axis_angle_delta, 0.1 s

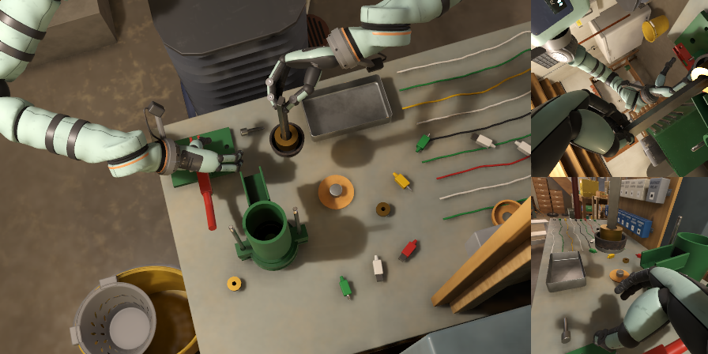R 391 -90 120, -43 43 -79, 71 71 0, 55, tips 13 6 104, 20 74 105, 6 73 105. L 428 33 319, 67 -66 -34, 70 71 0, 2, tips 14 -32 103, 20 -47 106, 5 -46 105. Base. Camera 879 -21 1303, -33 0 -94, 26 96 -9

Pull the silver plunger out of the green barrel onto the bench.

right position: 0.0 0.0 0.0; rotation: 0.63 0.78 0.06 0.1; thumb: 0.0 0.0 0.0; index: 0.0 0.0 0.0; middle: 0.0 0.0 0.0
left position: -2.3 -0.5 -5.0; rotation: 0.00 0.01 -1.00 4.0; gripper: 0.0; thumb: 0.4 -4.0 -2.9; index: -0.7 2.7 -1.6; middle: -0.2 2.3 -1.6
base: 0.0 0.0 0.0
